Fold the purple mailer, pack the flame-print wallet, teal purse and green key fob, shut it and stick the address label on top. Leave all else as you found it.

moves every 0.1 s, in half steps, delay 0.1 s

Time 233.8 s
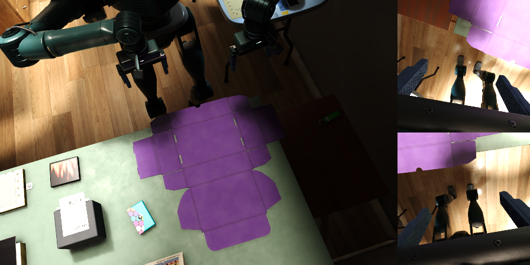C567 R450690376501600499408500462110e375649375 L529693390500600501408500462110e564654454

hold
B505502497
B516507491
B531514482
B543519475
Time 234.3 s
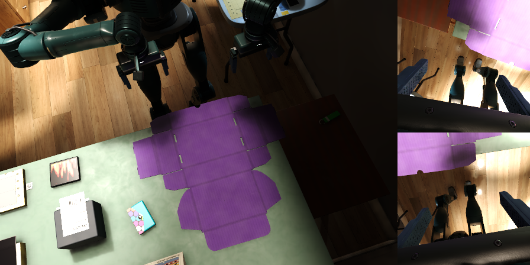C567 R450690374501600499407500463110e376649374 L530693386500600500407500464110e566654450

B548521473
B545520474
B536516479
B521509488
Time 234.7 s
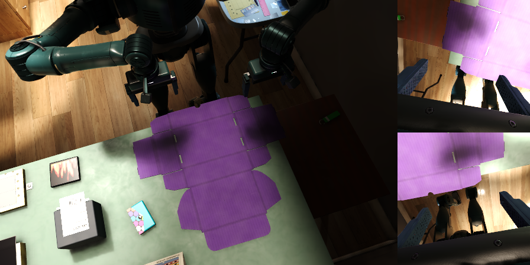C567 R458691358500600499404500470110e383649364 L539693363500600501404500471110e578654427

hold
hold
hold
hold
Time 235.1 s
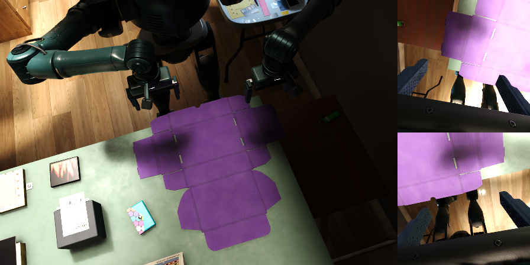C567 R458690356501600499404500472110e385649362 L539693360500600501404500472110e581654420

hold
hold
hold
hold
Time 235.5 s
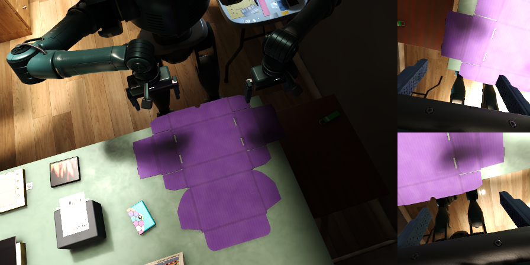C567 R459690355501600499404500472110e385649362 L539693360500600501404500472110e581654420

hold
R527516525496500499460 L467516476500500500490
R553532550490500497460 L433534452
R564542560488500498460 L418544440
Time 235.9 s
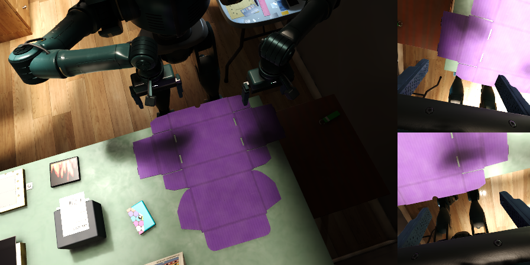C567 R463692359501600497404500471106e386649361 L535695357500600501404500472103e579655418

R564540560490500497460 L420542440
R564538560489500495460 L418542444
R564540560489500495460e574488494 L422546446
R562544558489500495460 L431562450
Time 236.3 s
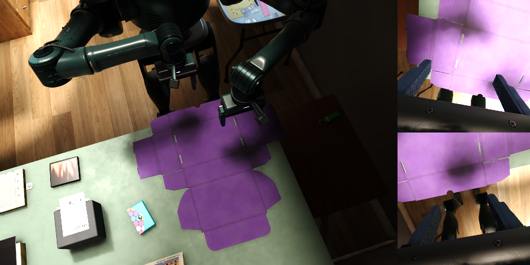C567 R476701372503599488404500472070e400648358 L518704345500600501404500472100e566657404

R560548555489500495460 L442576457
R551560548492500497460 L464592474
R539574539494500497460 L486596488
R523586523496500499462 L500564498498500500500
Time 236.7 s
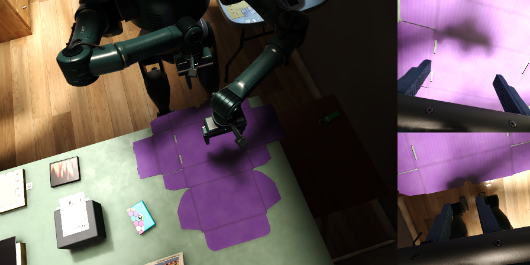C567 R488713382505598481404500472034e417647358 L508721337500600501404501472100e555664395

R509586509 L500524500
R500556502
R498520500
hold
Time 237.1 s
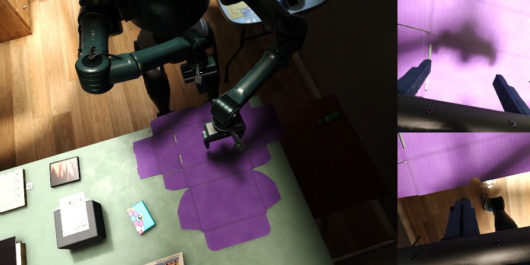C567 R490727384506598480404500472000e425655357 L508727337500600500404500472100e555669395

hold
R500518500483500494500 L500534500
R500538502464500491500 L498564500500502500500
R503548504456500488500 L498564502
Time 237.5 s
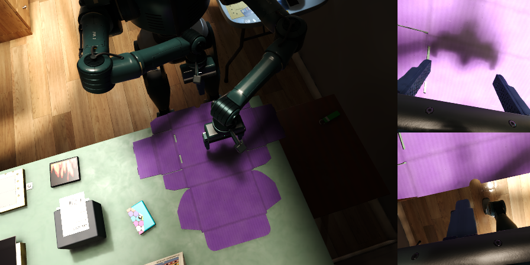C567 R489730384508596472404500472000e426655357 L508731337500600500404500472100e555670395

R504550499458502487500 L500542500
R503552496468500490500 L500522500
R504550487479500493500
R507532473489500495500
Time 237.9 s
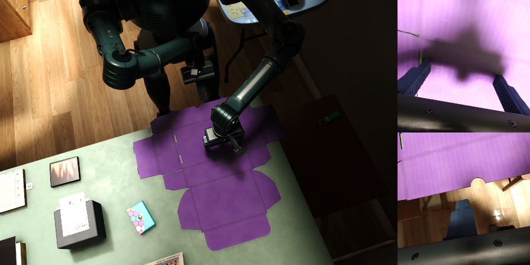C567 R490741384515584448404500472000e440658361 L508738337500600500404500473100e555674395

R509510464496500499500
R507484473
R504466485
R504456487496500499500e491464505
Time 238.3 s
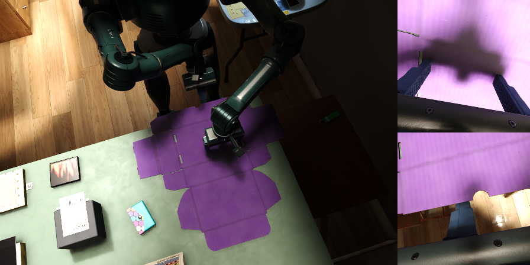C567 R492741378516582445404500473000e440659361 L508738337500600500404500473100e555674395

R504456483490500497500
R508452471483500496500
R513450458479500495500
R517456441479502495500
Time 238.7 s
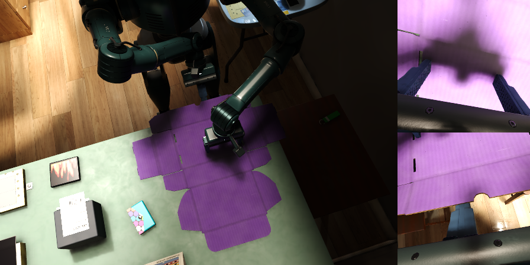C567 R493732375518577439404500472000e438652362 L508737337500600499404500473100e555674395

R518468433481502494500
R519486431
R519502429494500499500
R518516435
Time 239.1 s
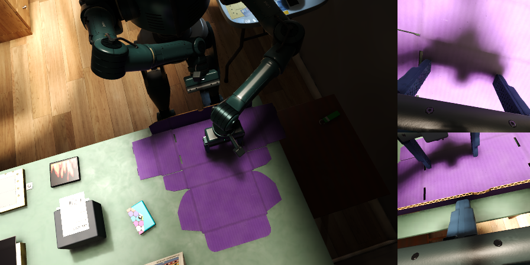C567 R496727363520571432404500472000e436648363 L508737337500600499404500473100e555674395

R513524448
R508518469
R502510486
hold
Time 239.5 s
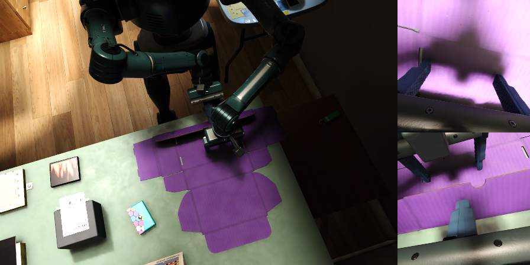C567 R499730355520570431404500472000e434650361 L508738337500600500404500473100e555674395

hold
R502504488 L500512502
R504506483 L500514502
R502506486
